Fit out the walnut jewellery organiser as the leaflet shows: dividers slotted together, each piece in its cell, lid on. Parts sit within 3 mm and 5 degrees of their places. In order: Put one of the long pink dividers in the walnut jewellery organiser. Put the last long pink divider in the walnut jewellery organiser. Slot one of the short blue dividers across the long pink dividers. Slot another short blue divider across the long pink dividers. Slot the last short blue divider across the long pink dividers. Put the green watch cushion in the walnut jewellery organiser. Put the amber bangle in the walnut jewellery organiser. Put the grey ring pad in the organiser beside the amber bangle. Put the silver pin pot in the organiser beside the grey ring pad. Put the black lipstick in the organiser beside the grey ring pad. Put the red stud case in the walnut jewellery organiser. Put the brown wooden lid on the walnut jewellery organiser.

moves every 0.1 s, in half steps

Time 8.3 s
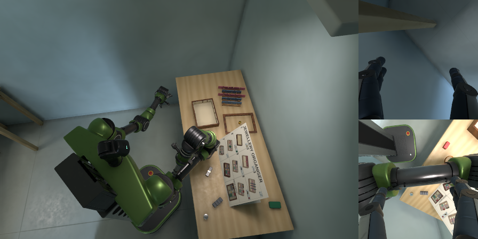C562 R496759323500600500570500572126t500425646i512574647m488574647e530783358 L452909515519588544435545439126t500575645i512426647m488426647e414843424

R499500497 L499498497
R499498497 L499496497
R499492497e500498500 L499492497e501490503
R499484497e500490500 L500484500e501482503
R499476497e500480500 L500474500e503472503
R499468497e500474500 L501466498e501464503
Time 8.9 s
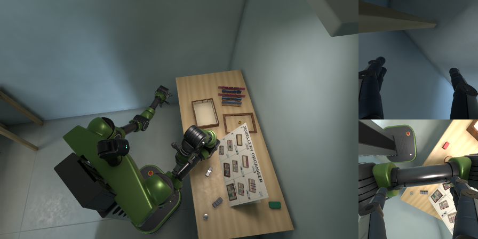C562 R496756323500600500570500572126t500425646i512574647m488574647e530781358 L452907515519588544435545439126t500575645i512426647m488426647e414841424

R499460497e501464498 L499458497e501456503
R499452497e501456498 L499450497e501448503
R499444497e501448498 L499442497e501444503
R499436497e500440500 L499434497e501442503
R499432497e502436501 L501430498e501442503
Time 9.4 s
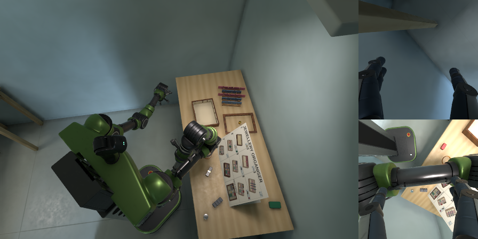C562 R496746323500600500570500572126t500425646i512574647m488574647e530771358 L452896515519588544435545439126t500575645i512426647m488426647e414832424

R499436497e500440500 L500434500e501442503
R499442497e501446498 L500440500e501442503
R501446498e501450498 L499444497e501442503
R501446498e501450498 L499444497e501440503
R499444496e501448498 L499442497e501440503
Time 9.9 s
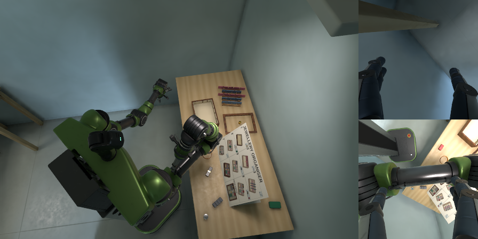C562 R496734323500600500570500572126t500425646i512574647m488574647e530759358 L452884515519588544435545439126t500575645i512426647m488426647e414821424

R499442496e500446500 L499440497e501440503
R499440497e500446500 L499440497e501440503
R499442497e500448500 L499442497e501440503
R499442497e500446500 L501440498e503440503
R499444497e500448500 L501442498e503440503
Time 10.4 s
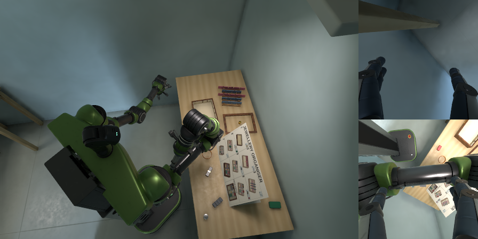C562 R496723323500600500570500572126t500425646i512574647m488574647e530747358 L452873515519588544435545439126t500575645i512426647m488426647e414810424

R499444497e500450500 L501442498e503440503
R499446497e500450500 L499444497e501440503
R499442497e500448500 L499440497e501440503
R499442497e500448500 L499440497e501440503
R499444497e501448498 L498442499e503440503
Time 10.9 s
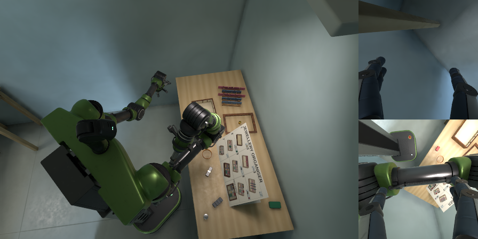C562 R496711323500600500570500572126t500425646i512574647m488574647e530736358 L452861515519588544435545439126t500575645i512426647m488426647e414798424

R499446496e501450498 L498444499e503440503
R499446496e501450498 L498444499e503440503
R499446496e501450498 L499444497e503440503
R499442497e500446500 L499440497e503440503
R499442497e500448500 L499440497e503440503
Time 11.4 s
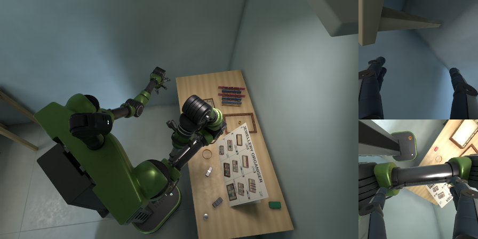C562 R496700323500600500570500572126t500425646i512574647m488574647e530725358 L452850515519588544435545439126t500575645i512426647m488426647e414787424

R499440497e500446500 L501438498e503440503
R499444497e500448500 L501442498e503440503
R499446497e500450500 L501444498e503440503
R499444497e500450500 L499444497e503440503
R499442497e500448500 L499442497e501440503
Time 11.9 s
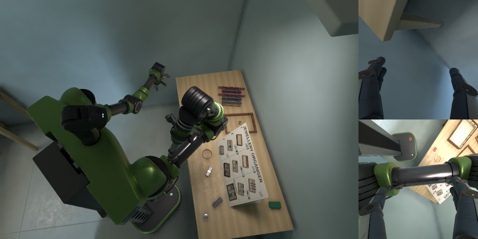C562 R496689323500600500570500572126t500425646i512574647m488574647e530714358 L452839515519588544435545439126t500575645i512426647m488426647e414776424

R499442497e500446500 L499440497e501440503
R499444496e500448500 L499440497e503440503
R499444496e501450498 L499442497e503440503
R499444496e501448498 L499442497e503440503
R499446497e500450500 L499444497e503440503
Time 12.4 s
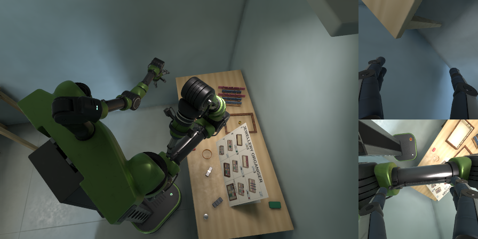C562 R496678323500600500570500572126t500425646i512574647m488574647e530703358 L452828515519588544435545439126t500575645i512426647m488426647e414765424

R499444497e500448500 L499442497e503440503
R499444497e500448500 L499442497e503440503
R499444497e500448500 L499442497e503440503
R499444496e500448500 L499442497e503440503
R499446496e500450500 L499444497e503440503
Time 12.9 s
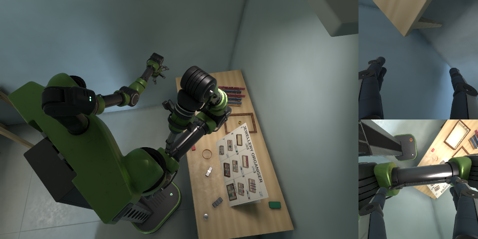C562 R496667323500600500570500572126t500425646i512574647m488574647e530692358 L452817515519588544435545439126t500575645i512426647m488426647e414754424

R499450496e500456500 L501448498e503440505
R499458497e498462499 L501456498e503440505
R499466497e498472499 L501464498e503450505
R499474497e498480499 L499472497e503462503
Le503476503
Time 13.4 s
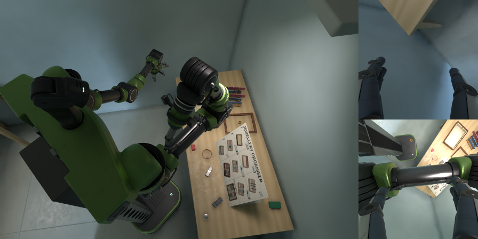C562 R496660323500600500570500572126t500425646i512574647m488574647e530684358 L452810515519588544435545439126t500575645i512426647m488426647e414744424

hold
hold
hold
hold
R499492496 L499492497
R499482496e500486500 L499480497e503482503
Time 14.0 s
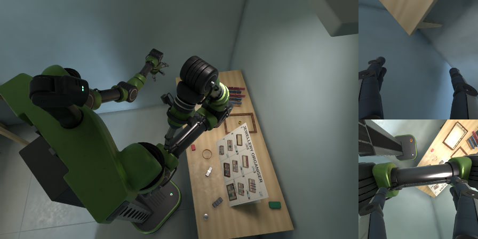C562 R496659323500600500570500572126t500425646i512574647m488574647e530683358 L452809515519588544435545439126t500575645i512426647m488426647e414743424

R499466496e500470500 L499464497e503464503
R499448497e500454500 L499446497e503448503
R497434497e500438500 L499432497e503442503
R497434497e500440500 L499432496e503440503
R497436495e500442500 L499434496e503440503
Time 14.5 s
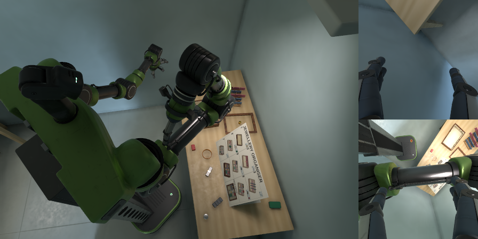C562 R496648323500600500570500572126t500425646i512574647m488574647e530673358 L452798515519588544435545439126t500575645i512426647m488426647e414735424

R499442496e500446500 L499440496e503438503
R499442497e500446500 L501440498e503438505
R501444498e500450500 L501442498e503438505
R499448497e500454500 L499446497e503438505
R499458496e499464497 L499456497e503438505
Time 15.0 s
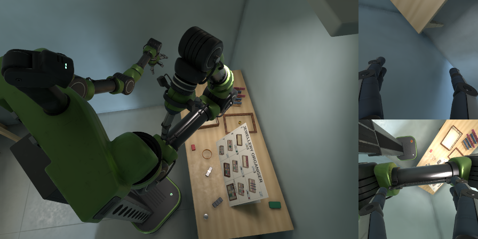C562 R496637323500600500570500572126t500425646i512574647m488574647e530661358 L452787515519588544435545439126t500575645i512426647m488426647e414724424

hold
R499488496
hold
hold
hold
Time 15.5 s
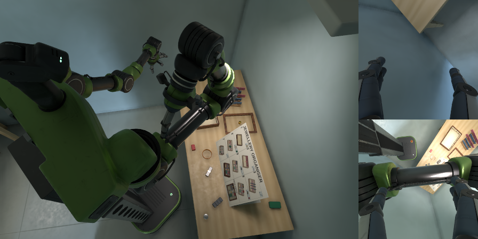C562 R497635323500600500570500572126t500425646i512574647m488574647e530659358 L452785515519588544435545439126t500575645i512426647m488426647e414719424

hold
hold
R501516498491500508500 L491500489499504502500t500491500i500509500m500509500
R504534499484500518500 L483506482497510501500t500488500i500512500m500512500
R508554503472500527500 L474514470495518503500t500489500i500511500m500511500
R510568501468502533500 L466520463492524504500t500489500i500511500m500511500
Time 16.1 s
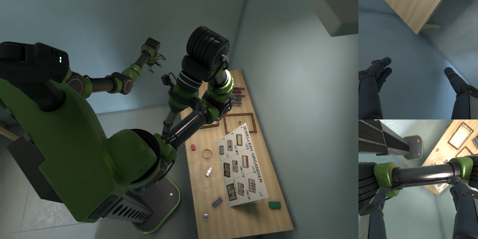C562 R497640323490599490569514571126t500425646i512574647m488574647e530668357 L449786512521589541431543442107t500563646i512438647m488438647e413721422

R509578499461502540500 L457526452489532507500t500489500i500511500m500511500
R504586493456504542500 L448532442486538510500t500489500i500511500m500511500
R498592487453504547500 L439536435485542512500t500489500i500511500m500511500
R492598480449504551500 L434536432487546513500t500489500i500511500m500511500
R484602473448504554500 L433538429487546513500t500489500i500511500m500511500
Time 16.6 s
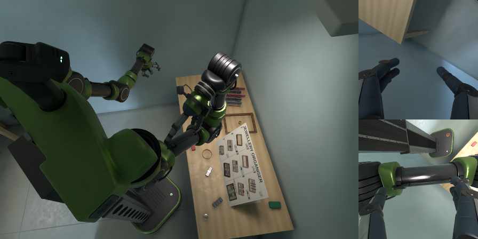C562 R497658322460583461559555558126t500425646i512574647m488574647e521702345 L439794501524593527415533460073t500546646i512455647m488455647e407728414

R477604467445504558500 L433540429487546513500t500497500i500502500m500502500
R470602458444504559500 L435540430489546515500t500486498i500511499m500511499
R461600453441504563500 L435542430489546515500t500498500i500502500m500502500
R453594446441504563500 L436540428490546518500t500485497i500512498m500512498
R446586442443504563500 L435542430490546518500t500503500i500499500m500499500
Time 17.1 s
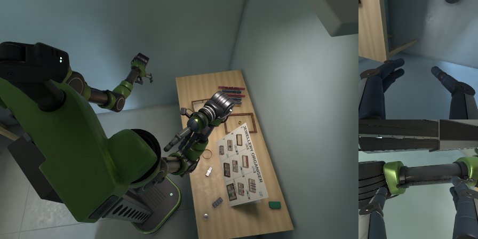C562 R489677313432539438528592527126t500425646i512574647m488574647e494735317 L426802487521597512403522487050t500533645i512466646m488466646e400735403

R441576438443506563500 L435540430492546518500
R436566434446506562500 L436542428494546519500t500507501
R434554434446504560500 L436542428494546519500
R433544435449504559500 L437542428496544518500
R434534438452504556500 L440540434496542518500
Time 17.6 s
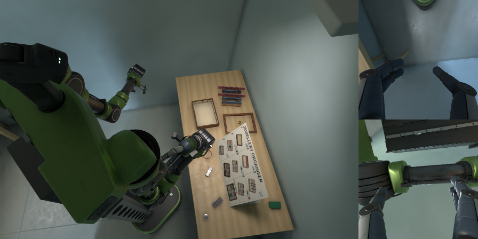C562 R477688300425483436487599489126t500425646i512574647m488574647e458743284 L413811473510599502402510517060t500539645i512462646m488462646e395740390

R436526440455504552500 L445536437499540516500
R438518446461504548500 L453530446499534515500
R442510451464502545500 L460526455500528513500
R449504456468502540500 L469520466501522511500
R458500463472502535500 L477514475500516506500
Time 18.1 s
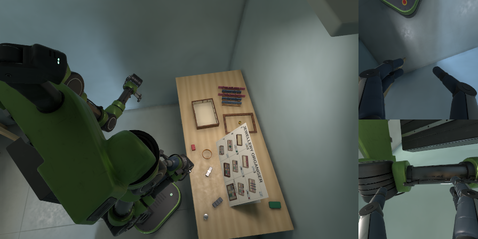C562 R465690291436444447456583465126t500425646i512574647m488574647e430731260 L404817463501600500407501538060t500539645i512462646m488462646e390742378

R471500473482502523500 L487508483
hold
hold
hold
hold
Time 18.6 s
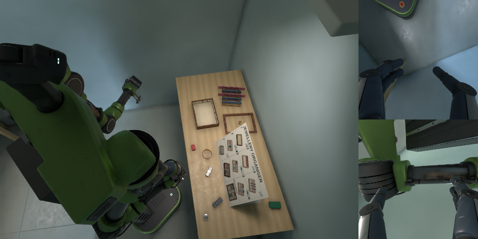C562 R463690289440436451450577460126t500425646i512574647m488574647e422724254 L403817462501600500408501540060t500539645i512462646m488462646e389743376

hold
hold
hold
hold
R497500495 L499498497
hold
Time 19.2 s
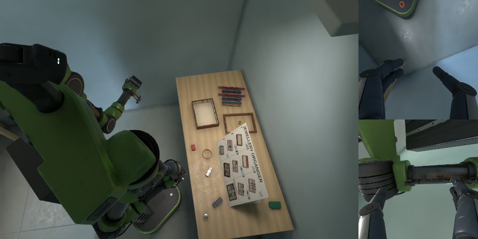C562 R463690288440436451450577460126t500425646i512574647m488574647e422724254 L403817462501600500408501540060t500539645i512462646m488462646e389743376

hold
hold
E502501
E518505
E547514
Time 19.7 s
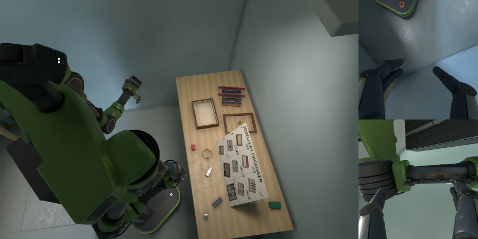C562 R463690288440436451450577460126t500425646i512574647m488574647e422724254 L403817461501600500408501540060t500539645i512462646m488462646e389743375

E581525
E610534
E625539
E623538
E605532
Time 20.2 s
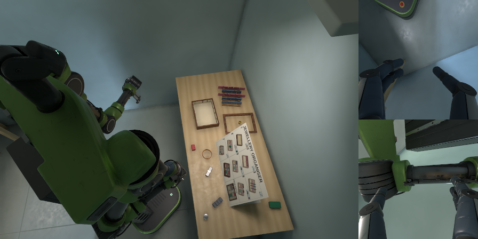C562 R463690288440436451450577460126t500425646i512574647m488574647e422724254 L403817461501600500408501540060t500539645i512462646m488462646e389743375

E572522
hold
hold
hold
hold
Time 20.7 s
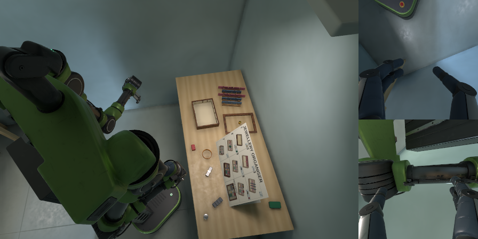C562 R463690288440436451450577460126t500425646i512574647m488574647e422724254 L403817461501600500408501540060t500539645i512462646m488462646e389743375

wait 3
B501501498
B504505491
B508510482
R500498504 B513514473
B517518464
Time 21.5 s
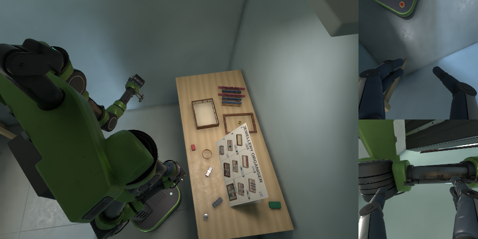C562 R461690289438436454448577463126t500425646i512574647m488574647e418724259 L409817466501600500411500545060t500539645i512462646m488462646e392743381

B521523456
B525527448
B528530442
B531532436
B533534430
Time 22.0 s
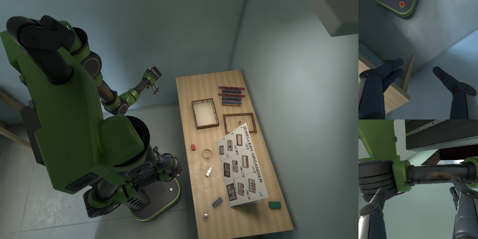C562 R455689301430436468442577474126t500425646i512574647m488574647e407724279 L440817484501600500421501562060t500539645i512462646m488462646e406743404

B536537425
B538539422
B539540420
B540540418
L503500500502500501500 B540540417
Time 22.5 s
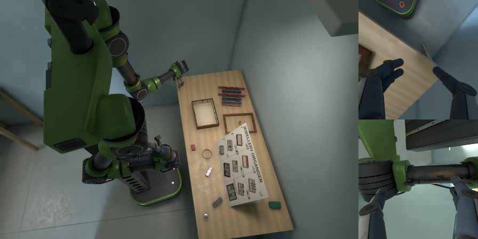C562 R451689319424436489437577492126t500425646i512574647m488574647e398724311 L489817498501600500443501582060t500539645i512462646m488462646e433743431

B540540418
L502498497 B539540420
B538539423
B536537426
B534534430
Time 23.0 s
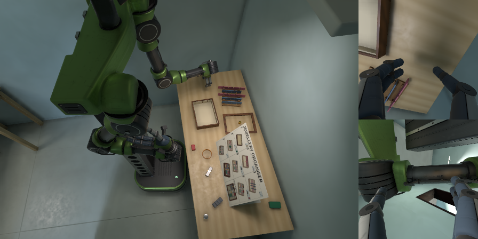C562 R452689337424436512437577511126t500425646i512574647m488574647e399724344 L542818497500600500469500595060t500539645i512462646m488462646e468743449

B531532436
R498502493500500500500 B527529442
B524526449
B520522457
B516518465
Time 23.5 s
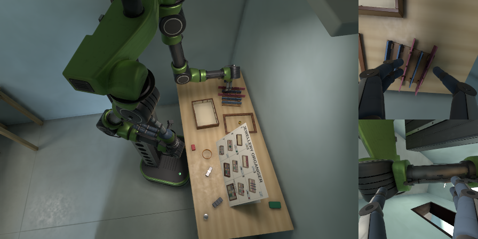C562 R456690348428436528440577524126t500425646i512574647m488574647e406724367 L577818486500600500490500599060t500539645i512462646m488462646e495743455

B512513473
B508509482
B504504492
hold
hold
